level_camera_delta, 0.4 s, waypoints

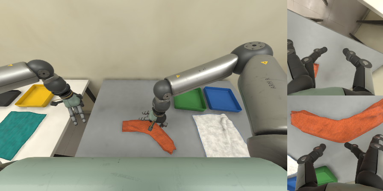R 77 583 220, 0 100 0, -89 0 45, 50, tips 0 -35 145, 23 98 133, 0 33 147, -23 98 133. L -399 550 302, 0 100 0, -33 0 94, 42, tips 0 30 145, 23 -102 129, 0 -29 147, -23 -103 129. Base. Head 0 53. Camera 695, 0 80 60, 100 0 0

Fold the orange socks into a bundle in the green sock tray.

R495587498499504500499t500500500i500504496m500500500r500504496 L500500500500500500500t500500500i500500500m500500500r500500500 B500500500
